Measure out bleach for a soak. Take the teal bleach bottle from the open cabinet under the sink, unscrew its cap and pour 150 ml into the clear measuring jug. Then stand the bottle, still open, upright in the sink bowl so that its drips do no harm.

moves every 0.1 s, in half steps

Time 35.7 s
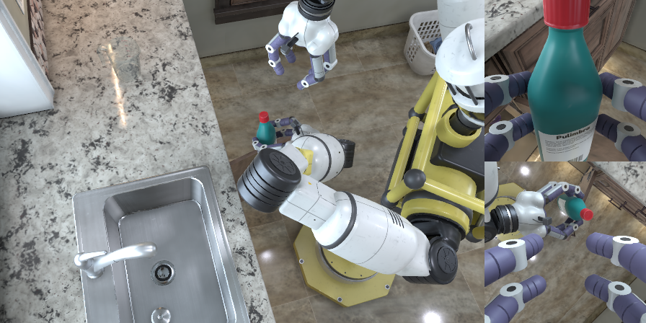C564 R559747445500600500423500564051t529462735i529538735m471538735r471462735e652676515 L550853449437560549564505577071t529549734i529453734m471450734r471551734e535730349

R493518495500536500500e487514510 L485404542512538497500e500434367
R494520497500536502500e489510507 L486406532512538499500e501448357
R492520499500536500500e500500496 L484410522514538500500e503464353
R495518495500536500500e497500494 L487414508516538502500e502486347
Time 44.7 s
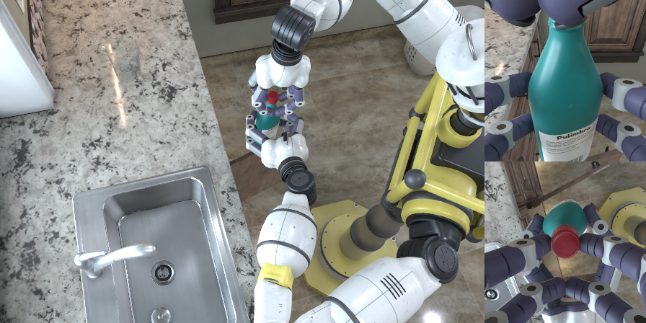C564 R546777435500600500600500508028t530473735i529528735m471510729r471490729e615721527 L546813442477537590597500525070t529549734i529453733m471451733r471551734e538758254

Re502498502
hold
hold
R500490500
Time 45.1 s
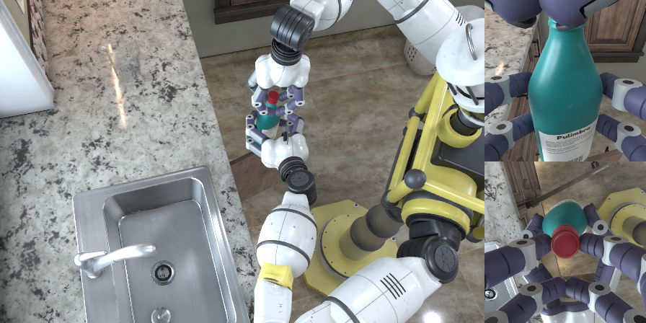C564 R546777435500600500600500508028t530473735i529528735m471510729r471490729e615721527 L546813442477537590597500525070t529549734i529453733m471450733r471551734e538758254

R500474500
R500456500
R498446504500500502500e511474489
R481454522500502502500e511478495
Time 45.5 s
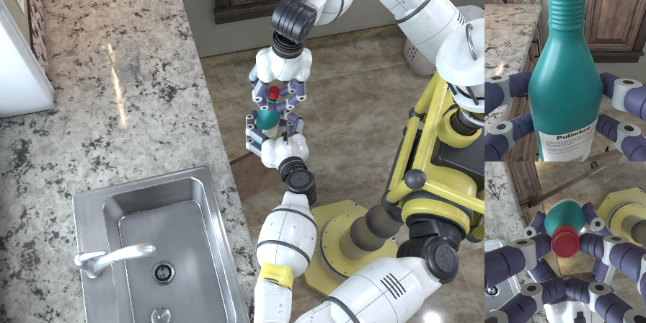C564 R546769436500600500600500508028t530473735i529528735m471510729r471490729e616718525 L546813442477537590597500525070t529549734i529453733m471450733r471551734e538758254

R459472547500506504500e509492505
R440492568500508504500e506506515
R431500579501510506500e502512518
R431508579501510506500e502514520 L494496501e500506500
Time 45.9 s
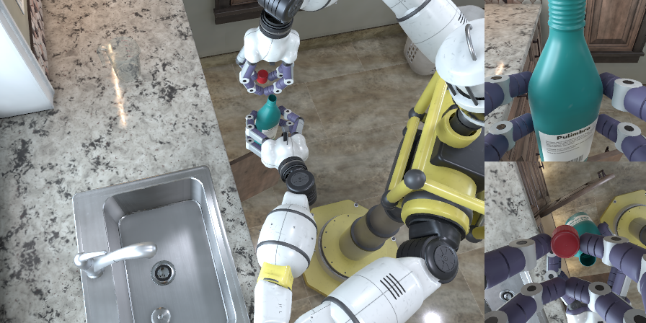C564 R534765449498600500600502503028t530473735i529528735m471510729r471490729e617718526 L545813442477537590597500525070t529549734i529453733m471450733r471551734e538758254

R433518577501510508500e501516522 L484496502498498502500e498510500
R434534574503510508500e501522524 L470496504e498512502
R438552572503510508500e497530527 L459498507498496502500e497516504
R443566563503510508500e495536529 L447496508496494504500e495522507
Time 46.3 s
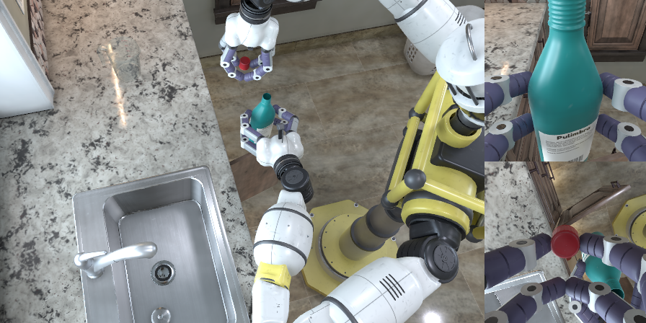C564 R522771463495600500600505497028t530473735i529528735m471510729r471490729e616723530 L541813442475538589596502526070t529549734i529453733m471450733r471551734e537760254

R447574559503510508500e495538529 L435494512497492506500e491512513
R449576558501510508500e495540529 L425494513497490508500e492494519
R449576560501510506500e497540527 L417492512495490509500
R451576558501508506500e495540523 L417492514495490509500
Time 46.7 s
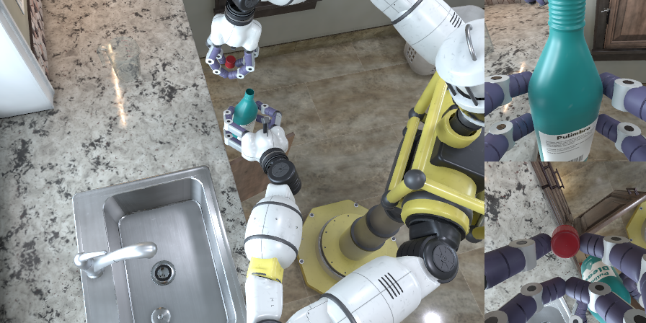C564 R509788477492600501599508489028t530473735i529528735m471510729r471490729e614732535 L523812445468540586594508532070t529549734i529453733m471450733r471551734e535759258

R448576557501510506500e492542519 L415490514495488509500
R448578557501512506500e494542517 L417494512493488509500
R447578559501512506500e493542513 L415492512493488509500
R448574556501512508500e491542511 L419494512495488509500
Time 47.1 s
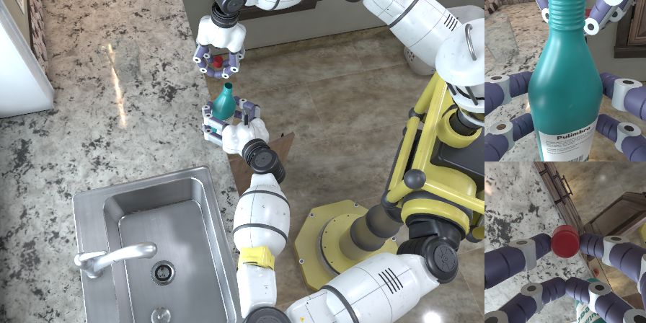C564 R497804490491600501598509481028t530473735i529528735m471510729r471490729e612741536 L504811448459541581591515538070t529549734i529453733m471450733r471551734e533755264

R449576558501516506500e491544507 L417490512495488511500
R446576557501516506500e488544501 L417492512495488509500
R447576559501516506500e485544496 L415490514493488509500
R448574556501516506500e485544492 L419492512493488509500
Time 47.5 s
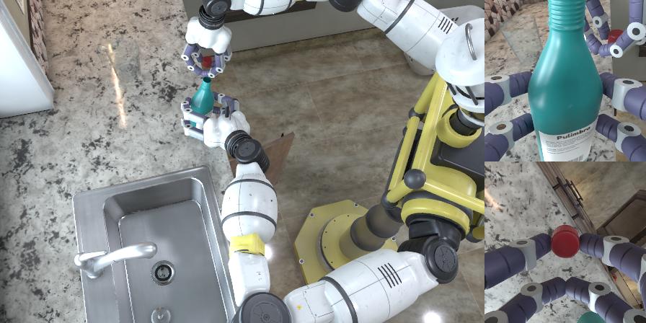C564 R486820502489599501595510470028t530473735i529528735m471510729r471490729e608750535 L486810451451542576587521544070t529549734i529453733m471451733r471551734e531752271

R449576558501518506500e484548488 L417490512493488511500
R452570550501514506500e484542484 L417490512495488511500
R459562543503512506500e490536485 L417490512495488511500
R471546528503508508500e494524497 L419490512493488511500
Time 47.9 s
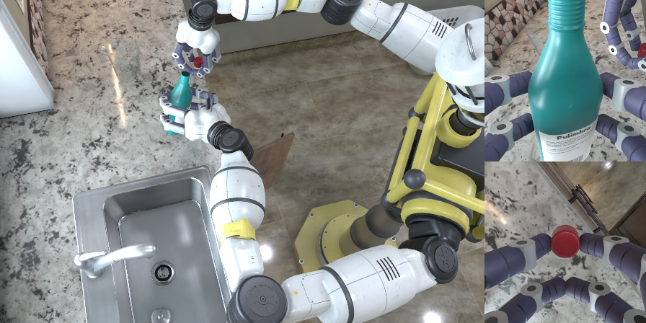C564 R476834513489599500591511460028t530473735i529528735m471510729r471490729e603760528 L467809454443542570582529550070t529549734i529453733m471451733r471551734e528749280

R484538518505506505500e498518502 L417488514493488511500
R491530509e501516508 L419490514495488509500
R494530503502502504500e503514512 L419488512495488511500
R496530500e505512511 L417488512493488511500
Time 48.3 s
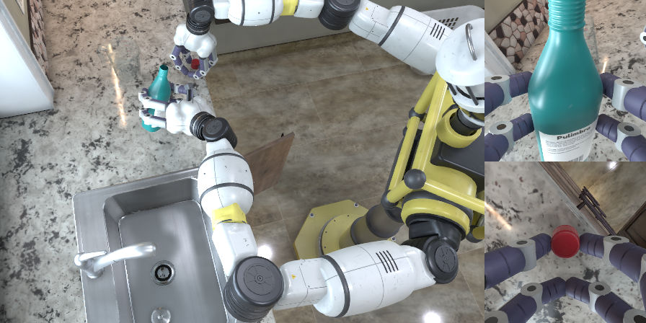C564 R474842516487599502590513458028t530473735i529528735m471510729r471490729e602764528 L448808457435541564576536554070t529549734i529453733m471451733r471551734e526748290

R500530502i501469487e503512512 L417490514493488511500
R500524500t500510496i500485495m500494497r500506497e503508508 L415488512493488511500
R500512500t500499500i500500501m500501500r500499500e501508506 L419490512493488511500
Rt500498500i500503500m500502500r500498500e500504504 L417488514493488511500
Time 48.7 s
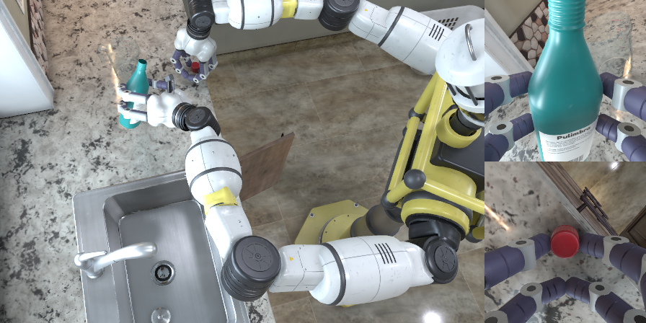C564 R474846516486599503589513457030t530472735i529528735m471511729r471489729e602766529 L430806459428540557569543558070t529549734i529453733m471451733r471551734e525747302

Rt500496500i500505500m500504500r500496500 L415490516491488511500
R500504500t500490499i500512499m500517502r500483502 L419494516489488513500
Rt500485499i500518500m500524504r500476504 L420496518488488518500
Rt500490500i500519501m500522505r500477505 L424500521484490520500
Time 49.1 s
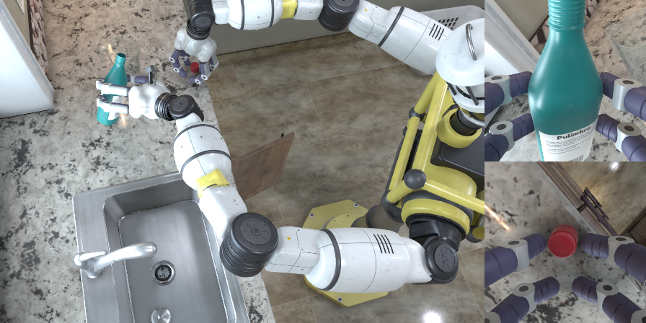C564 R473847516486599503590514458047t530462734i529535733m471525731r471475731e602766529 L411805463421538548561553559070t529549734i529453733m471451733r471551734e524748317

Rt500497500i500517501m500514503r500485503 L430504524478492521500
R502494500t500502500i500513502m500507502 L447506524476494521500
R504482498i500511502 L461506525477496523500e509506575
R508464499r500498501 L473508523475496523500e511506573
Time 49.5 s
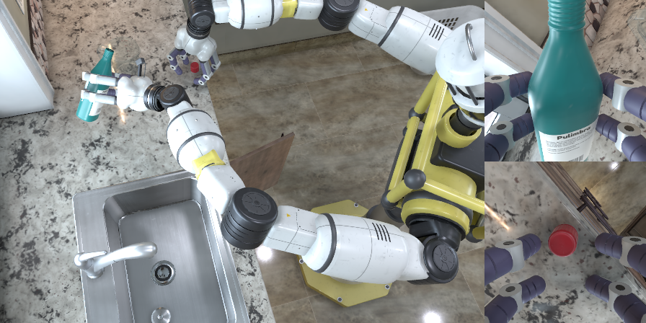C564 R474845516486599503590513458066t530459734i529551735m471539734r471461734e602765529 L397807468415533540551569551070t529549734i529453733m471451733r471551734e525750334

R512446503i500493500m500502500 L483508524474498521500
R525442511i500490500m500501500 L489506525474498519500
R543446521i500490500m500501500e537460558 L489506525474498519500
R561452537 L489508529474500519500
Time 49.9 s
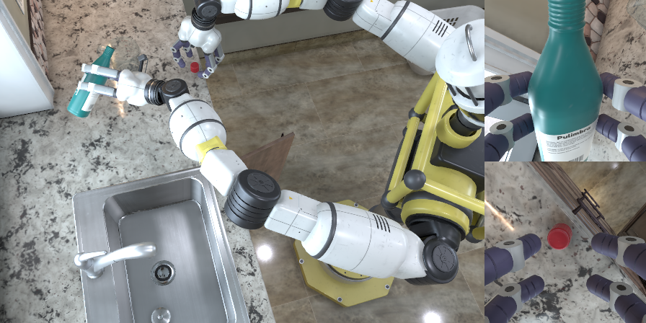C564 R479834518485599504589515457059t530459734i529543735m471540735r471459735e607758537 L393810473410528534540584537070t529549734i529453733m471451733r471551734e527753347

R572454548 L491506529476500519500
R572456546 L493504525478500517500
R563464541 L496500521482498514500
R548472531 L497502512485498512500t500476495r500459486
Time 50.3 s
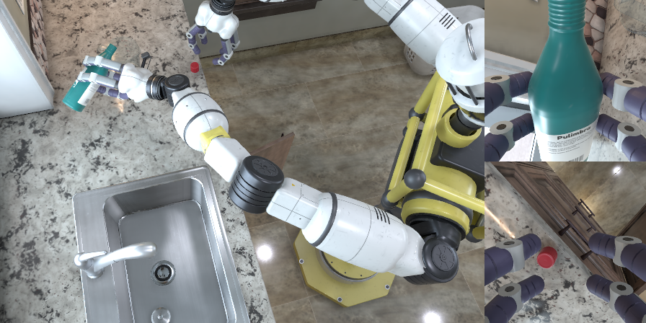C564 R492826527484599504589516457057t530459734i529541735m471540735r471459735e620753555 L391811478408524531532592525070t530549734i529453733m471451733r471551734e530756358

R535480522 L497502512489500509500
R520490514e511490509 L499498508t500471493i500537489m500540489r500459489
R509496505 L500494504497500504500
hold
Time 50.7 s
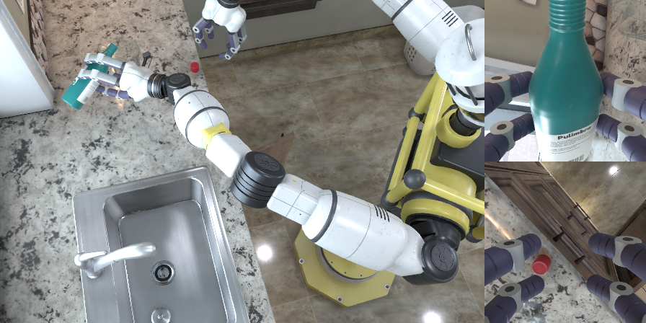C564 R498822531485599503589515458057t530459734i529541735m471540735r471459735e624751559 L391811480407521529527594519070t530549734i529454733m471451733r471552735e531758362

hold
R500500502
hold
L502496498496500502500
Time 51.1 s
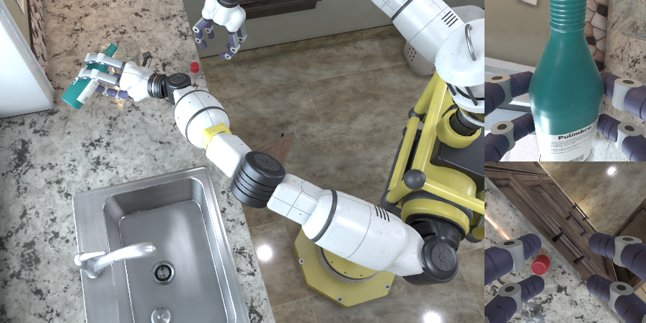C564 R498822531486599502589514457057t530459734i529541735m471540735r471459735e624751559 L391811480406521529527594519070t530549734i529454733m471452733r471552735e531758362

L502496498
hold
hold
hold
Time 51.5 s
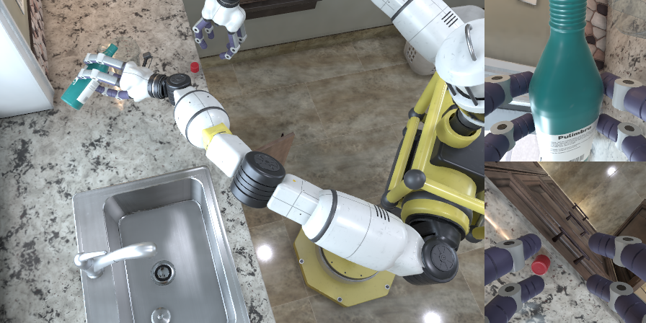C564 R498822531486599503589514457057t530459734i529541735m471540735r471459735e624751559 L391811480406521529526595518070t530549734i529454733m471452733r471552735e531758362

hold
hold
hold
hold
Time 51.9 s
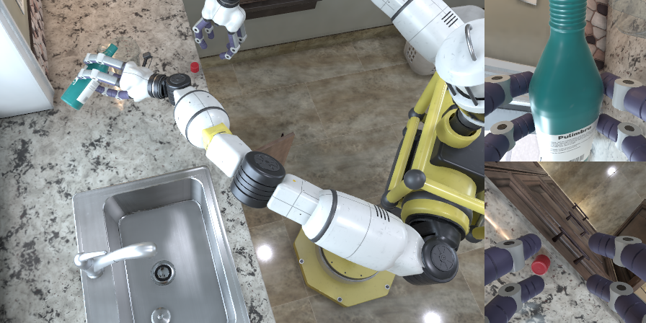C564 R498822531486599503589514457057t530459734i529541735m471540735r471459735e624751559 L391811480406521529526595519070t530549734i529454733m471452733r471552735e531758362

hold
hold
hold
hold
